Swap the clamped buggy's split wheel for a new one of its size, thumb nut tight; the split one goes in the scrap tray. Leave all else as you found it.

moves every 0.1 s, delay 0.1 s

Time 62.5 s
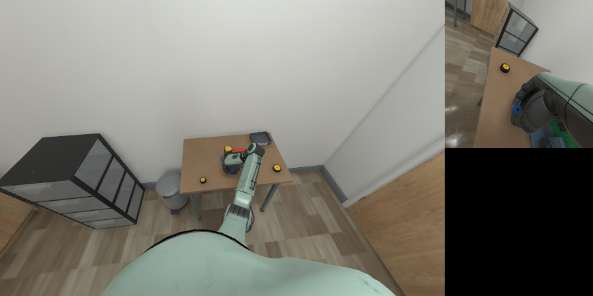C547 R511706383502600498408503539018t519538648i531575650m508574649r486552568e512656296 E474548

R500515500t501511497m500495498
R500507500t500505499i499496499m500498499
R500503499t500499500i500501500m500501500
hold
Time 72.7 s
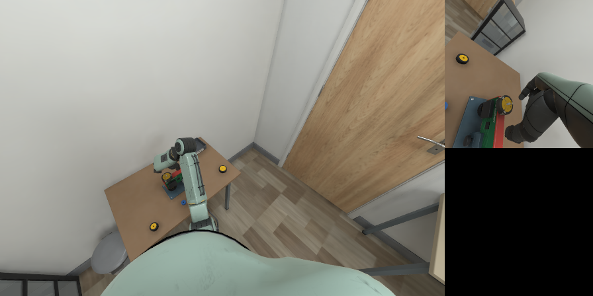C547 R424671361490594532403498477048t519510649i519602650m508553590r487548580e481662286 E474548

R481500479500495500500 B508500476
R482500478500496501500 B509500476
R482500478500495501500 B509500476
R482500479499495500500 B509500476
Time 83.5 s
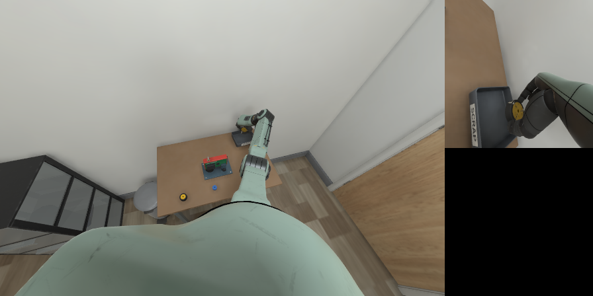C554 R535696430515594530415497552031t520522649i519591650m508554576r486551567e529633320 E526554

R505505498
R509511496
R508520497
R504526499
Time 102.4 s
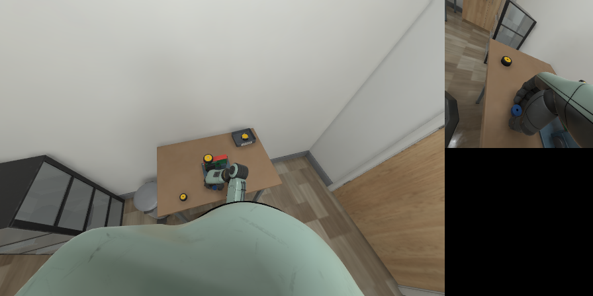C554 R487713332503600499405503532034t520529649i531583650m508582650r487548580e505671244 E526554

Ri500490500m500495500
Rt500505500i500496500m500495500
Rt500501499i500501500m500499500
Rt501508498i499499499m500497499r500500498
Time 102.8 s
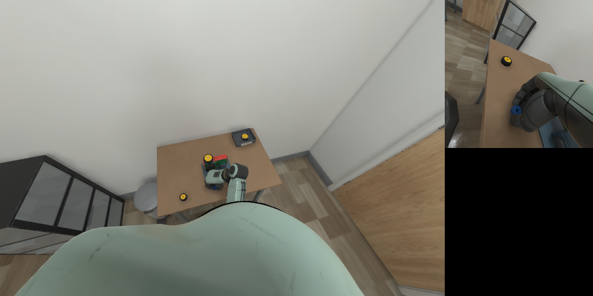C554 R487713332503600499405503532021t519535649i531576650m508575650r487548580e505671244 E526554

Rt501513496i499495498m500495498r500500496
Rt501511497m500496498
Ri499494499m500495498r500500496
Rr500500497
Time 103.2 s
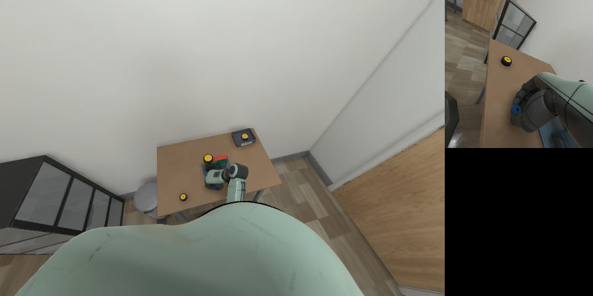C554 R487713332503600499405503532019t520538648i531576650m508575650r487549576e505671244 E526554

Rr500500497
Rr500501497
hold
R500497500r500501497e500496500
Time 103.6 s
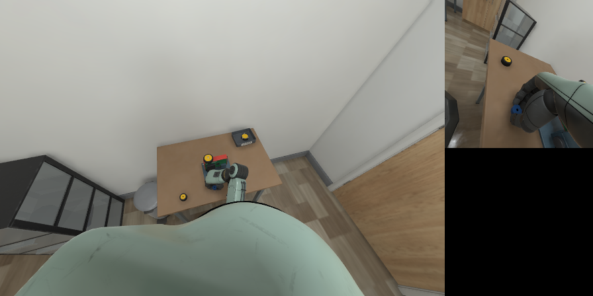C554 R487713332503600499405503532019t520538648i531576650m508575650r487549572e505671244 E526554

R500491500e500491500
R500485500t500509498r500501497e500485500
R500480500e500481500
R500475500e500479501
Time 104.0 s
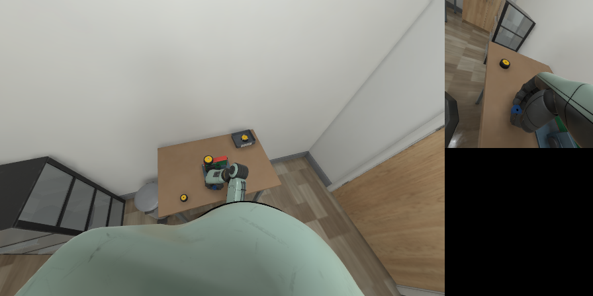C554 R487713332503600499405503532019t520537648i530576650m508575650r487550569e505672244 E526554

R500474500r500501499e500479501
R500478500e500479501
R500480500e500480500
R500480500e500480500
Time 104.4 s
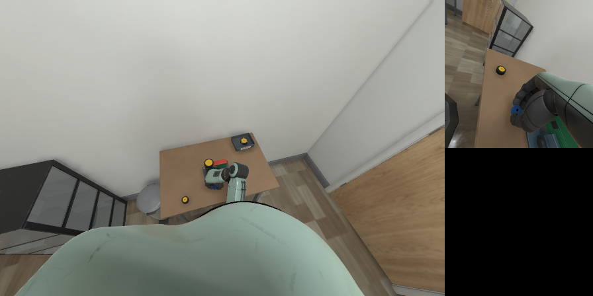C554 R487711332503600499405503532019t520537648i530576650m508575650r487551568e505672244 E526554

R500480500e500480500
R500480500e500480500
R500481500e500480500
R500481500e500480500
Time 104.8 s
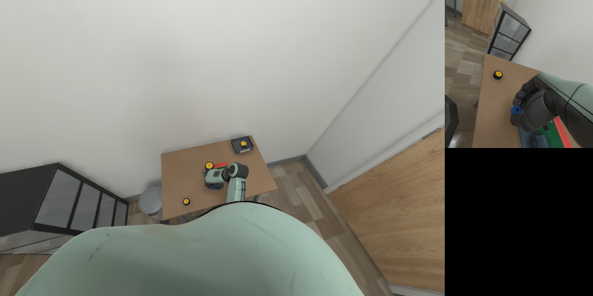C554 R487711332503600499405503532019t520537648i530576650m508575650r487551568e505672244 E526554

R500480500e500480500
R500480500e500480500
R500481500e500480500
R500480500e500480500
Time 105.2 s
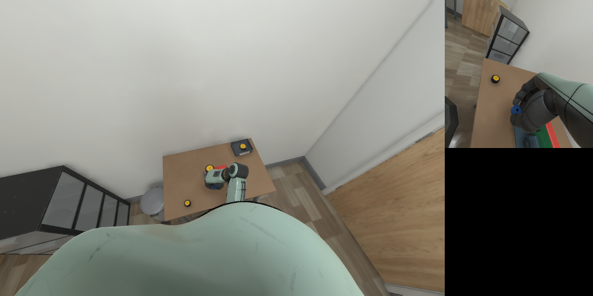C554 R487711332503600499405503532019t520537648i530576650m508575650r487551568e505672244 E526554

R500479500e500480500
R500482500e500480500
R500488500e500481499
R500495500e500489499
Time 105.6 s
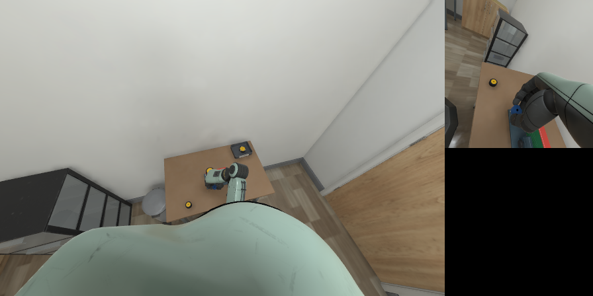C554 R487712332503600499405503532019t520537648i530576650m508575650r487551568e505671244 E526554

hold
hold
hold
hold
R499493503500497500500
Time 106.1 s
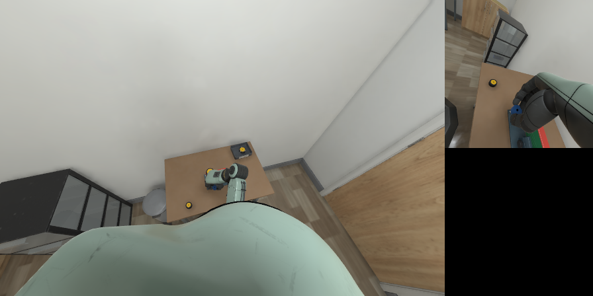C554 R487713332503600499405503532019t520537648i530576650m508575650r487551568e505671244 E526554

R498487507500494500500
R496488514500490500500
R494491520500486500500
R494493522500484500500i499494498
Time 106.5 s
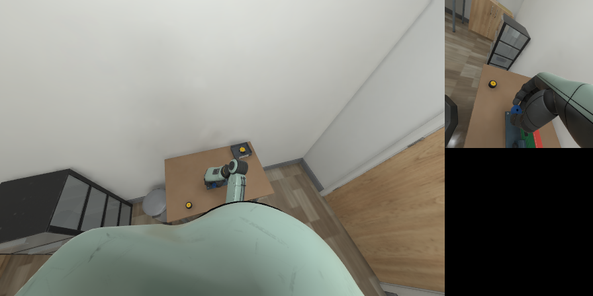C554 R486709335503600500403503523019t520537648i530576650m508575650r487551568e505670251 E526554

R494495521499484500500t501512497i499493498m499494498
R494497520499483501500t501513496i499492497
R495498520500483501500t501514496m499494497
R495499520500484500500
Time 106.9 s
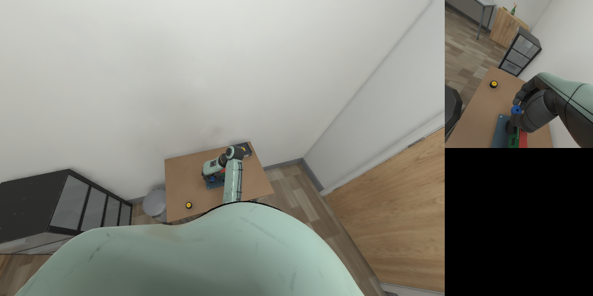C554 R483708343503600500400503501019t520537649i530575650m508574650r487551568e506668267 E526554

R494500520500484500500
R494501520500483500500
R494503521501484500500
R494505521501485500500
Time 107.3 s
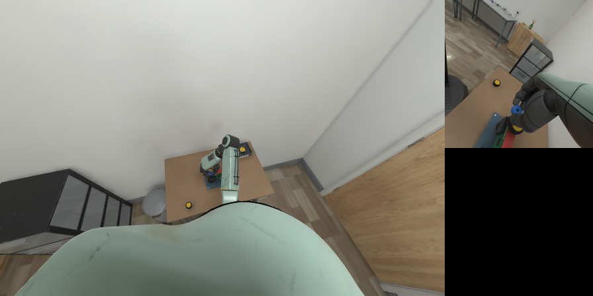C554 R480708353503600500404502472018t520537648i531575649m507574649r487551568e506663282 E526554

R495507519500487500500
R496510513500492500500
R498512507500496500500
R500507502501498500500
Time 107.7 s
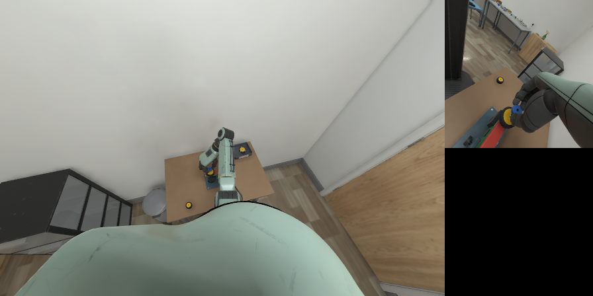C554 R478711361502600501411502454018t520537648i531575649m507574649r487551568e504658294 E526554

R500501500
Rt501511497i499494498m501496499
Rt500509498i499495499m501497499
R500500500
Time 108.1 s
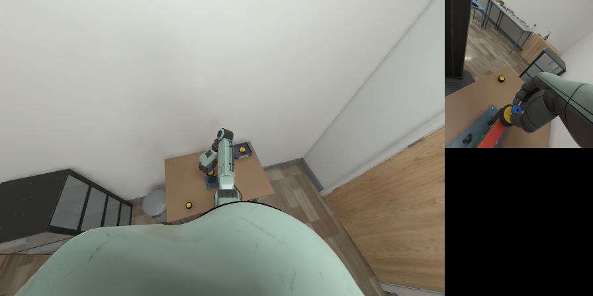C554 R478713362502600501412503453018t520537648i531575649m507574649r487551568e503657295 E526554

R500502500m500496499
R500504500
R500505500
R500505500
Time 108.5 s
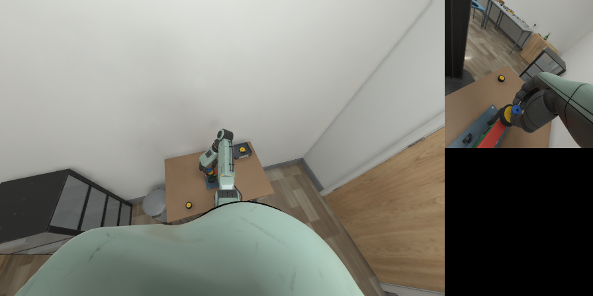C554 R478714362502600501412503453019t519537649i531575650m508575650r487551568e504657294 E526554

R500504500
R500504500
R500503500
R500503500
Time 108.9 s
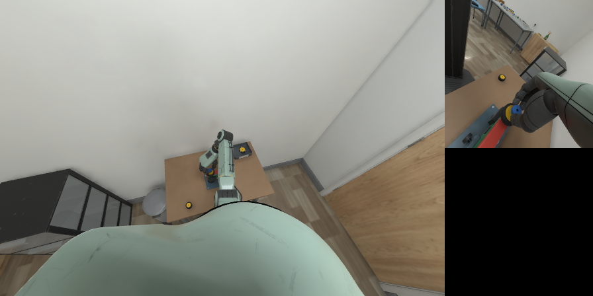C554 R478716362502600501412503453019t519537649i531575650m508575650r487551568e504657295 E526554

R500503500
R500502500
hold
hold
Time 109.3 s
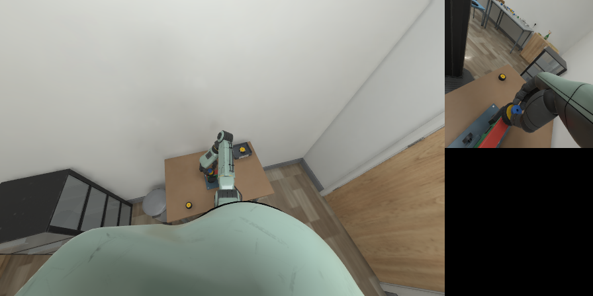C554 R478718362502600501412503453019t519537649i531575650m508574650r487551568e503657295 E526554

R501500500500505500500
R501501499500512500500
R501501499500525500500
R501501499500538500500t502512497i499494498m500494498
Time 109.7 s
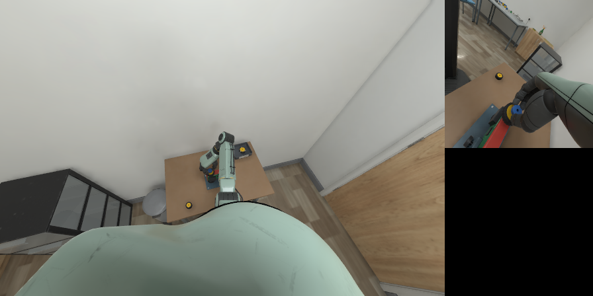C554 R478718362503600501406503465019t519537649i531575650m508575650r487551568e504659292 E526554

R501501499500544500500t503513496i499493497m500494497
R500501499500544500500t503514496m500493497
R500501499501542500500i499493498
R500501499501539500500
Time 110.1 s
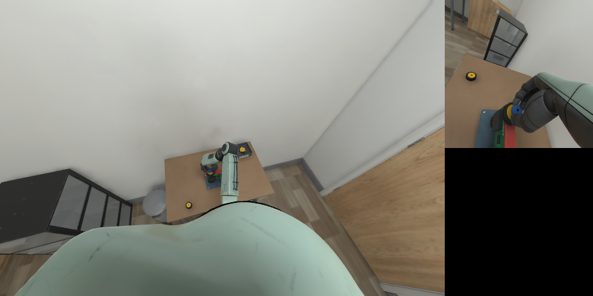C554 R478718362503600499402503521018t519537648i531575649m508575649r487551568e506666276 E526554

R500501499501538500500
R500501499501535500500
R500501499500532500500
R500501499500530500500
